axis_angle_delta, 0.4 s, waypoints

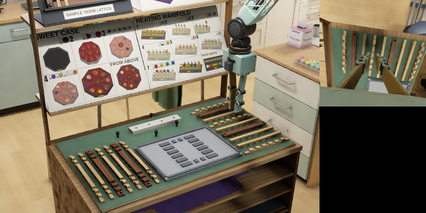R 719 194 87, 0 0 -100, -100 0 0, 22. Base. Camera -620 1306 950, 78 -43 -45, -49 -87 0

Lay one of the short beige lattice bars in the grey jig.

position: 0.0 0.1 -4.6
base: 0.0 0.0 0.0
